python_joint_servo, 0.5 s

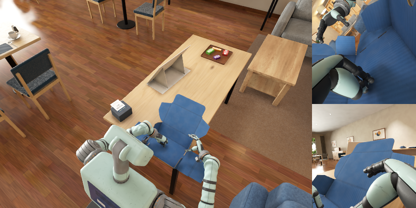R joints 27 31 -4 108 101 -62 27, 518 -116 120, -5 87 -50, 91 25 34, 81, tips 12 -11 103, 19 88 104, 3 89 106. L joints 37 26 -26 111 79 -85 5, 469 33 13, 7 -17 -98, -36 91 -18, 0, tips 13 -44 98, 22 -45 106, 4 -34 99. Torso joints 176. Base. Camera -91 -295 1195, 54 37 -76, 57 -82 -1
right.servo_j([0.465, 0.541, -0.062, 1.889, 1.760, -1.074, 0.478])
right.gripper.move(0.081)
right.move_thumb(0.012, -0.011, 0.103)
right.move_index(0.019, 0.088, 0.104)
right.move_middle(0.003, 0.089, 0.106)
left.servo_j([0.642, 0.460, -0.457, 1.935, 1.372, -1.478, 0.081])
left.gripper.move(0.000)
left.move_thumb(0.013, -0.044, 0.098)
left.move_index(0.022, -0.045, 0.106)
left.move_middle(0.004, -0.034, 0.099)
torso.move(0.176)
base.move(0.000, 0.000, 0.000)

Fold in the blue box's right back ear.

right.servo_j([0.387, 0.493, -0.076, 1.965, 1.600, -0.999, 0.870])
right.move_thumb(0.013, -0.010, 0.103)
right.move_index(0.019, 0.090, 0.104)
right.move_middle(0.004, 0.090, 0.106)
left.servo_j([0.637, 0.457, -0.464, 1.926, 1.360, -1.477, 0.075])
left.move_thumb(0.007, -0.038, 0.100)
left.move_middle(0.002, -0.042, 0.104)
torso.move(0.175)
